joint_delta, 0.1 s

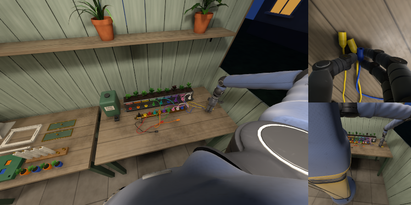R joints 74 82 -111 83 -54 1 -37, 514 -828 866, -1 -1 -100, -63 77 0, 9, tips 0 -17 177, 15 16 177, -15 12 177. Torso joints 921. Base. Camera 126 -43 1734, 61 -26 -75, -40 -92 -1

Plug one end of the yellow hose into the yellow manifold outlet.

R499500500499502502499491t500519490i500488495m500489495 B500500500
